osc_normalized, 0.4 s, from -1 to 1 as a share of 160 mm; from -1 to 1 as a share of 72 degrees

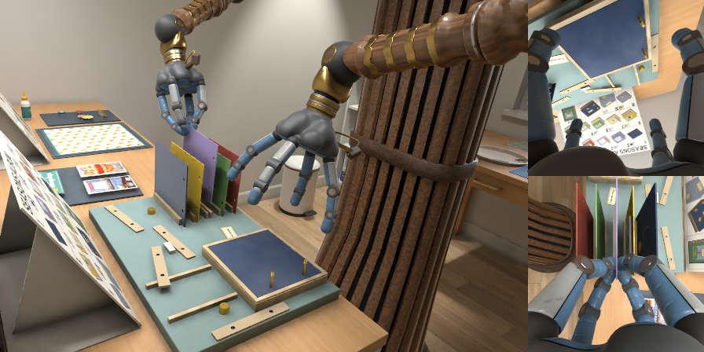R 499 -266 212, 8 57 -82, 72 -60 -35, 1, tips 0 -10 178, 11 1 178, 1 11 178, -10 0 178. L 502 130 188, 42 0 -91, -37 91 -18, 195, tips 0 110 179, 110 0 179, 0 -110 179, -110 0 179. Base. Camera 979 675 531, -58 -72 -38, -80 59 10

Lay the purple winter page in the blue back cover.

[-0.036, 0.004, 0.551, 0.000, 0.006, -0.001, 1.00, 0.000, 0.000, 0.000, 0.000, 0.000, 0.000, 0.000, 0.000, 0.000, 0.000, 0.000, 0.000, 0.009, -0.037, 0.108, 0.019, -0.040, -0.063, -1.00, 0.000, 0.000, 0.000, 0.000, 0.000, 0.000, 0.000, 0.000, 0.000, 0.000, 0.000, 0.000, 0.000, 0.000, 0.000]
